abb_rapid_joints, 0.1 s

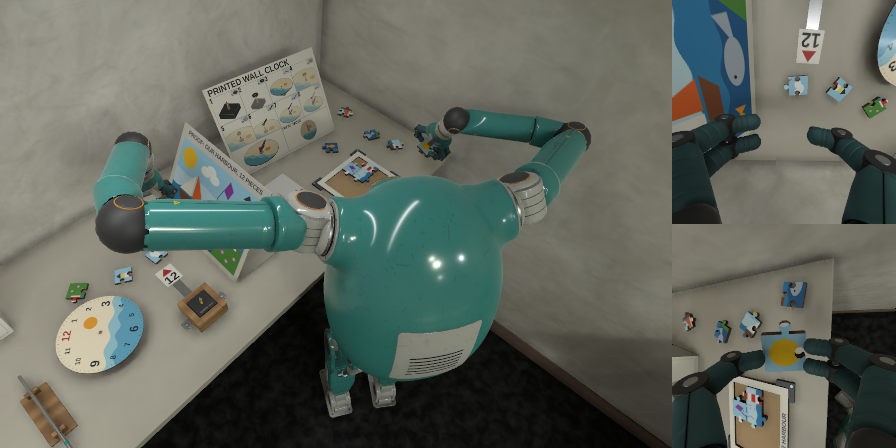R joints 67 72 -63 121 -127 71 32, 501 -249 105, 49 0 -87, -69 -60 -39, 37, tips 0 -27 130, 12 27 130, -12 27 130. L joints 84 124 -93 108 101 -67 -53, 288 598 171, 7 9 -99, -61 80 3, 45, tips 0 32 129, 12 -31 131, -12 -31 131. Torso joints 475. Base. Camera -486 329 1077, 58 -17 -80, -20 -98 7
T_ROB_R: MoveAbsJ [66.5,72.4,-63.1,120.6,-126.6,70.6,32.3], vmax, fine, tool0;
T_ROB_R: g_MoveTo 37.2;
T_ROB_R: Set_thumb [0.0,-27.5,129.9];
T_ROB_R: Set_index [11.5,26.9,130.4];
T_ROB_R: Set_middle [-11.5,26.9,130.5];
T_ROB_L: MoveAbsJ [83.6,124.3,-92.7,107.9,101.1,-66.6,-52.7], vmax, fine, tool0;
T_ROB_L: g_MoveTo 45.2;
T_ROB_L: Set_thumb [0.0,31.7,129.5];
T_ROB_L: Set_index [11.5,-30.6,130.8];
T_ROB_L: Set_middle [-11.5,-30.7,130.6];
Set_torso [474.5];
Set_base [0.0,0.0,0.0];

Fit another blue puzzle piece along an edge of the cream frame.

T_ROB_R: g_MoveTo 22.5;
T_ROB_R: Set_thumb [0.0,-22.3,127.8];
T_ROB_R: Set_index [11.5,22.0,128.6];
T_ROB_R: Set_middle [-11.5,21.9,128.6];
T_ROB_L: MoveAbsJ [78.7,119.9,-100.3,101.6,106.0,-57.9,-56.0], vmax, fine, tool0;
T_ROB_L: g_MoveTo 45.5;
T_ROB_L: Set_thumb [0.0,31.8,129.5];
T_ROB_L: Set_index [11.5,-30.8,130.7];
T_ROB_L: Set_middle [-11.5,-30.9,130.6];
Set_base [-0.1,0.1,0.0];
